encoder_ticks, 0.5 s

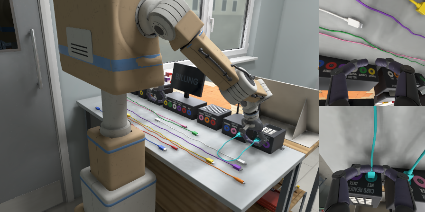R joints 38 30 -40 57 -50 -46 -16, 482 -365 832, 28 -8 -96, 2 100 -8, 1, tips 0 -10 128, 0 8 130. L joints 15 7 -26 92 -23 -95 -19, 403 207 886, 24 18 -96, -40 91 7, 15, tips 0 16 130, 0 -16 130. Torso joints 645. Base. Camera -471 -797 1373, 62 70 -36, 75 -66 2
2476,2386,1589,2695,1482,1521,1862,1,0,-10,128,0,8,130,2224,2129,1749,3099,1784,962,1831,15,0,16,130,0,-16,130,645,0,0,2048

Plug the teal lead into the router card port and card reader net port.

2469,2392,1594,2714,1482,1518,1871,0,0,-5,127,0,1,127,2224,2129,1750,3099,1784,962,1831,15,0,16,130,0,-16,130,645,0,0,2048
